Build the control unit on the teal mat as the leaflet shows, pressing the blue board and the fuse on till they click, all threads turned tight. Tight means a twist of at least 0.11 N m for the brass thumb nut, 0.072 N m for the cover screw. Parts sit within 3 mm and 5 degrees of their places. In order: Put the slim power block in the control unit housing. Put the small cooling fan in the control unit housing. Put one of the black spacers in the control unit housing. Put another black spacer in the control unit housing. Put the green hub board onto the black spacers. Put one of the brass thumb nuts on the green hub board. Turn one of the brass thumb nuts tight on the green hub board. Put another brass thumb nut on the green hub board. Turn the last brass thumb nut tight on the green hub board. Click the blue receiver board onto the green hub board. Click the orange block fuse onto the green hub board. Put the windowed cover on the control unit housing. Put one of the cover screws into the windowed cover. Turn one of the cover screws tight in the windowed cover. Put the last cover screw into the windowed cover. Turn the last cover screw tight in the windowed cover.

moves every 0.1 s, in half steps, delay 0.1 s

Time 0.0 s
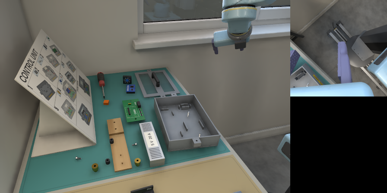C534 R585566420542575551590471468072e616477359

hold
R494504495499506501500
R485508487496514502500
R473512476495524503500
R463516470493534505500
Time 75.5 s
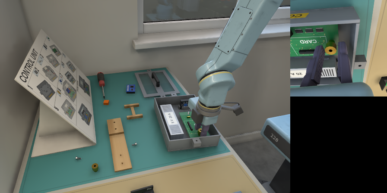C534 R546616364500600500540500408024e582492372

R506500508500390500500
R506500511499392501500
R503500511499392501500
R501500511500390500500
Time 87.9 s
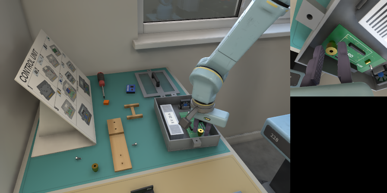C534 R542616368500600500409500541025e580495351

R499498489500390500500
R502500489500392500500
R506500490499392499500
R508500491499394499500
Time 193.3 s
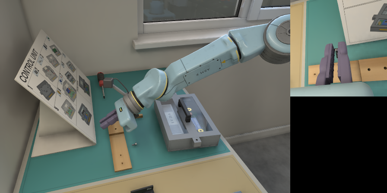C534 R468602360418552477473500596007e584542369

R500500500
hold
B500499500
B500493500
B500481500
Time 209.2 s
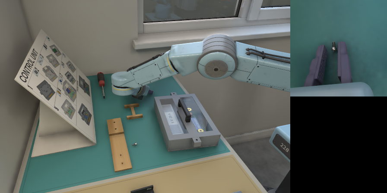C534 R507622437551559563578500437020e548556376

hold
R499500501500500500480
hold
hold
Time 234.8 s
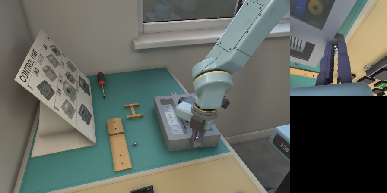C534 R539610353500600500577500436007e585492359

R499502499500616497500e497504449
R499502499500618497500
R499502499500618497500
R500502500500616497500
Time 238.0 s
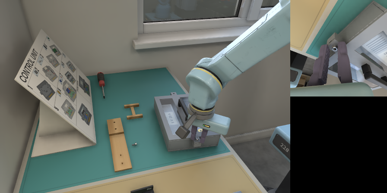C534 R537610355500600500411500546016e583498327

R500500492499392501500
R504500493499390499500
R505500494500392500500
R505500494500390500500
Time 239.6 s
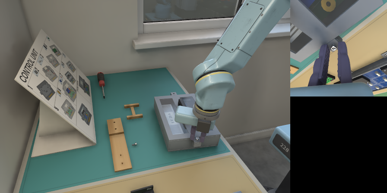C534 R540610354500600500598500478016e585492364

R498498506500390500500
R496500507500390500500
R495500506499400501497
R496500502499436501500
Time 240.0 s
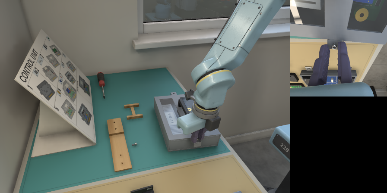C534 R540610355500600501583500556016e585494373

R497500497500478500486
hold
R499500499
hold
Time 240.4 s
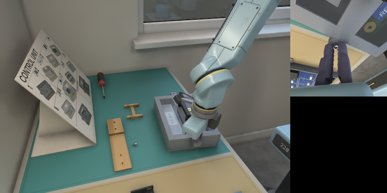C534 R539610355500600500563500577008e584495376

hold
hold
R500500500500508500500
R501500499500550500500
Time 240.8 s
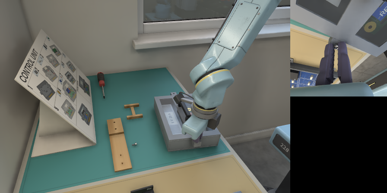C534 R539610355500600500564500577007e584495376

R501502496500594500500
R501502496501614499500
R501502496501618499500
R501502496500618500500
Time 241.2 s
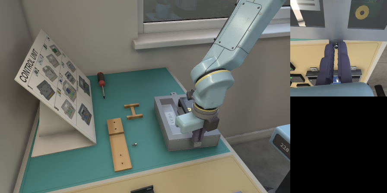C534 R540610354500600500595500530007e584493370

R501502496500616500500
R500502497501616499500
R500502497500616497500
R500502497500618497500
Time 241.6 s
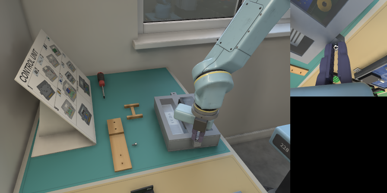C534 R539610354499600500589500454007e585492361

R500502497501620499500
R499502499501616499500
R499502499500618497500
R499502499500616497500
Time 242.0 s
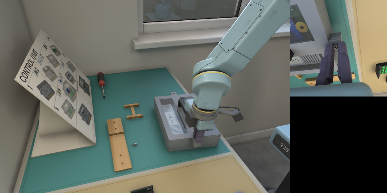C534 R538610353499600500509500400007e585492352

R500502500500616497500
R499502501500618497500
R499502501500618497500
R501502501501618499500
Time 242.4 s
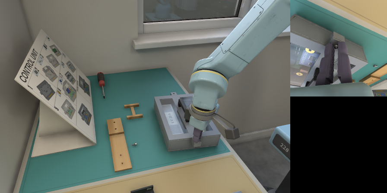C534 R538610353499600500437499422007e584493342

R501502501501618499500
R501502501500616500500
R501502501500616500500
R503502503500618500500
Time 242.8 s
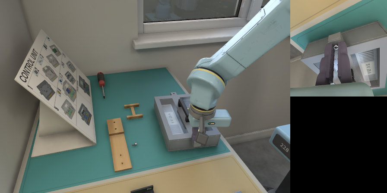C534 R538610354500600500401500510007e584496332

R503502503500618500500
R504502501500616500500
R504502501500618500500
R504502501500618500500
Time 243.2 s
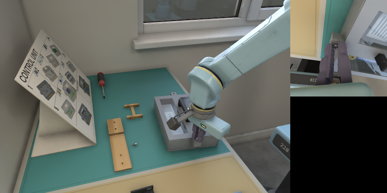C534 R538610355500600500445500583007e584501320

R503502500500608500500
R503502500500570500500
hold
hold
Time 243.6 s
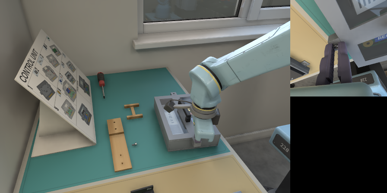C534 R539610355500600500515501599007e583507310

R500502500501500499500
hold
hold
R500502503500500500510
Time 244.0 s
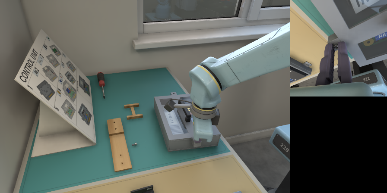C534 R539610355500600500517500599007e583508309

R500502506500492500508
R499502507500454500500
R495500503500412500500
R493500499500392500500
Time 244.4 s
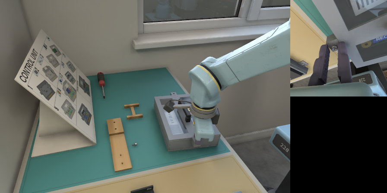C534 R539610356500600500503500600016e583506312

R493500496499392501500
R496500496499392501500
R496500496500390500500
R495500493500390500500
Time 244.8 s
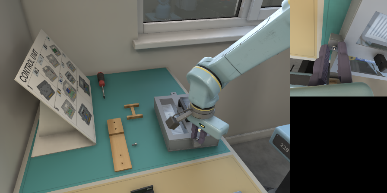C534 R537610355499600500430500571016e583500323

R498500493499392499500
R500500494499392499500
R501500493500392500500
R501500493500394500500
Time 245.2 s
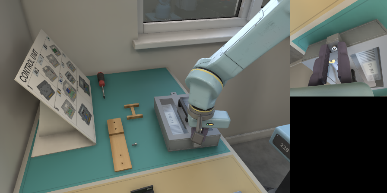C534 R537610354500600500400500506016e583496333

R504500493500390500500
R504500496500392500500
R507500495500392500500
R505500497499392501500
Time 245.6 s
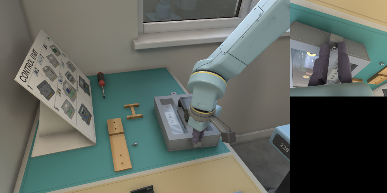C534 R537610353500600500427500431016e584494342

R507500498497392500500
R506498500500390500500
R506500500500392500500
R507500501500392500500
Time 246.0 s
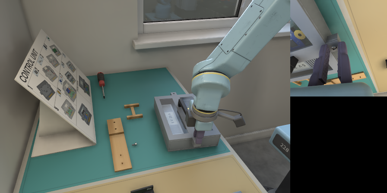C534 R539610352500600500501500400016e584492351

R506500505499392501500
R506500505499392501500
R505500507500392500500
R503500505500392500500
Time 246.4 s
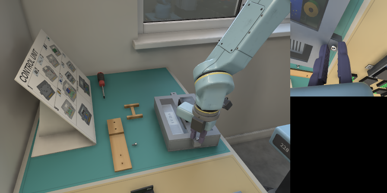C534 R540610353500600500574500432016e585492360

R502500507499390501500
R499500507499392501500
R498500506500392500500
R498500506500392500500
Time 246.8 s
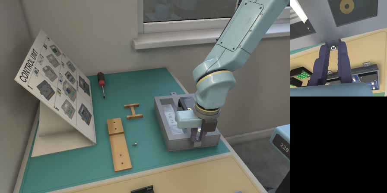C534 R541610354500600500600500508016e585493369

R496500507500400500497
R496498502500436500500
R496500496499478499485
hold
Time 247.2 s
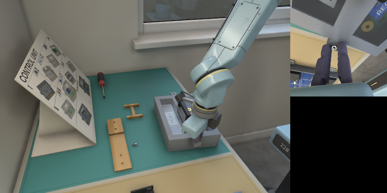C534 R540610355500600501565500576013e584495376

R499502499
hold
hold
hold
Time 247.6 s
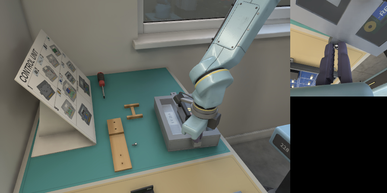C534 R539610355501600500564500577007e584495377

R500502500500508500500
R501502499501550501500
R501502499501594501500
R501502496500614500500
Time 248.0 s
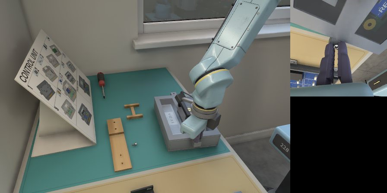C534 R539610355500600500575500566007e584495375

R501502496501616499500
R501502496501618499500
R501502496501620499500
R500502497501620499500
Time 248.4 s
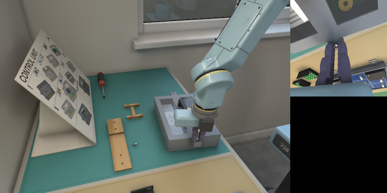C534 R539610354500600500599500486007e585493366

R500502497501618499500
R500502497501618499500
R500502497501618499500
R499502499500618497500
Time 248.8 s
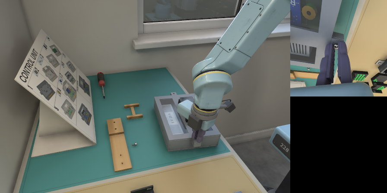C534 R539610353499600500552500414007e585492357

R499502499500620497500
R499502499500618497500
R500502500501618499500
R500502500501616499500
